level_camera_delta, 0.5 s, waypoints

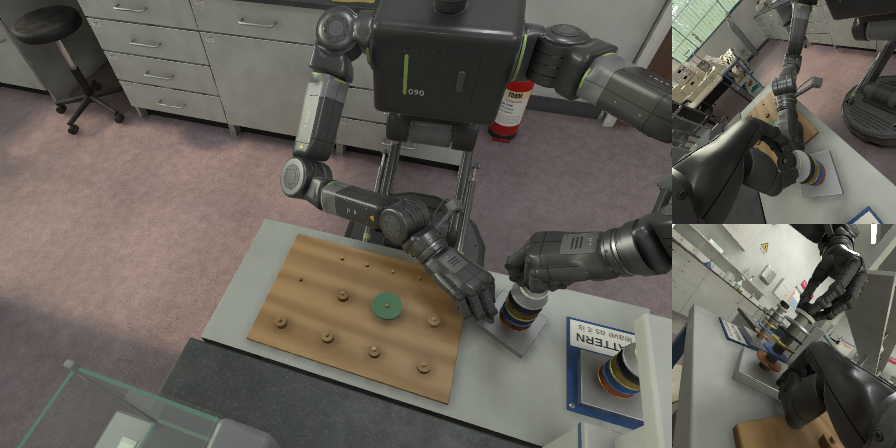R 229 691 328, 37 77 -51, 47 -63 -62, 0, tips 21 44 80, 17 51 125, 6 43 74, -10 40 66, -22 39 60. L 276 562 323, 0 100 0, 89 0 -46, 23, tips 18 -28 124, 24 -65 125, 6 -66 125, -10 -43 56, -22 -42 51. Base. Camera 1513, -4 78 62, 100 5 0

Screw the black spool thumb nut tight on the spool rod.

R499516498503501502500t501500500i497500500m500500500r500500500l500500500 L500501499500506501485t494474491i498512496m501511496r500500500l501501501 B500500500
